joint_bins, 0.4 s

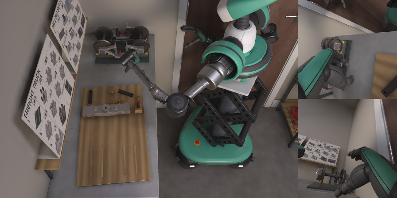R joints -29 34 -13 126 11 37 26, 363 -97 91, 70 70 -15, 29 -9 95, 96, tips 15 -12 123, 21 106 124, 4 106 125, -13 107 122, -28 104 102. L joints 48 72 -32 101 106 -74 -85, 503 316 127, 43 3 -90, 9 99 8, 15, tips 15 -26 125, 15 -68 126, 7 -43 74, -10 -40 66, -22 -39 59. Torso joints 253. Base. Camera -150 1215 1299, 31 -52 -79, -87 -50 -1

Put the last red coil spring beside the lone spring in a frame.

128 128 128 128 128 128 128 255 128 128 128 128 128 128 128 128 128 128 128 128 128 128 128 113 147 134 109 165 80 61 41 128 128 128 128 128 128 128 128 128 128 128 128 128 128 128 128 128 128 128
